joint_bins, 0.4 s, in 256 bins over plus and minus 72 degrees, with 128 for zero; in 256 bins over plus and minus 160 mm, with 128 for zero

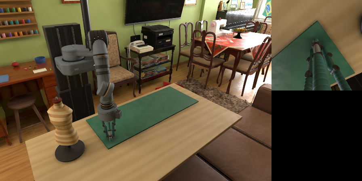R joints -48 67 67 89 -7 27 -32, 547 -17 830, 0 0 -100, 9 -100 0, 27. Torso joints 866. Base. Camera 1221 -324 1526, -71 51 -49, 58 81 -1

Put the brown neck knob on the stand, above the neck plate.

126 131 116 132 126 137 125 44 126 128 128 128
